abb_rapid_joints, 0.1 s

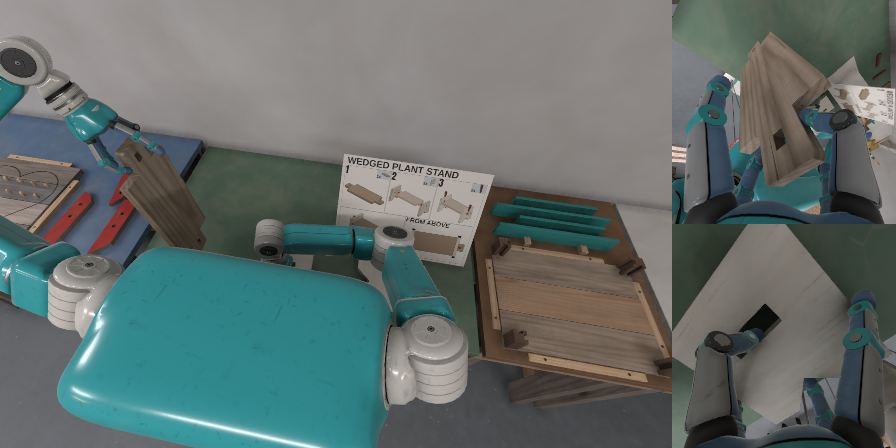R joints 64 4 -74 100 -119 98 101, 272 60 47, 1 -1 -100, -100 -3 0, 60, tips 0 -37 122, 86 0 116, 0 37 123, -87 0 116. L joints 59 98 -22 112 -44 99 45, 319 343 414, 0 -42 -91, 100 0 -1, 50, tips 0 31 122, 75 0 122, 0 -32 122, -75 0 122. Torso joints 482. Base. Camera -87 -145 878, 57 8 -82, 18 -98 2
T_ROB_R: MoveAbsJ [63.6,4.4,-74.5,100.1,-118.9,97.9,101.4], vmax, fine, tool0;
T_ROB_R: g_MoveTo 60.3;
T_ROB_R: Set_thumb [0.0,-36.9,122.5];
T_ROB_R: Set_index [86.4,0.0,116.5];
T_ROB_R: Set_middle [0.0,36.8,122.5];
T_ROB_R: Set_ring [-87.4,0.0,115.6];
T_ROB_L: MoveAbsJ [58.7,98.3,-21.6,111.6,-44.1,98.7,45.5], vmax, fine, tool0;
T_ROB_L: g_MoveTo 49.6;
T_ROB_L: Set_thumb [0.0,30.8,122.3];
T_ROB_L: Set_index [75.5,0.0,121.8];
T_ROB_L: Set_middle [0.0,-32.2,122.1];
T_ROB_L: Set_ring [-75.0,0.0,122.2];
Set_torso [482.0];
Set_base [0.0,0.0,0.0];

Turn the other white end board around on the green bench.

T_ROB_R: MoveAbsJ [65.9,4.8,-73.8,100.3,-116.7,97.9,94.9], vmax, fine, tool0;
T_ROB_R: g_MoveTo 45.8;
T_ROB_R: Set_thumb [0.0,-9.3,111.7];
T_ROB_R: Set_index [83.4,0.0,118.5];
T_ROB_R: Set_middle [0.0,-0.5,106.5];
T_ROB_R: Set_ring [-81.4,0.0,119.6];
T_ROB_L: MoveAbsJ [58.9,98.3,-21.6,111.5,-44.0,98.9,45.6], vmax, fine, tool0;
T_ROB_L: g_MoveTo 34.7;
T_ROB_L: Set_thumb [0.0,6.8,111.9];
T_ROB_L: Set_index [75.8,0.0,121.5];
T_ROB_L: Set_middle [0.0,2.8,104.2];
T_ROB_L: Set_ring [-75.0,0.0,122.3];
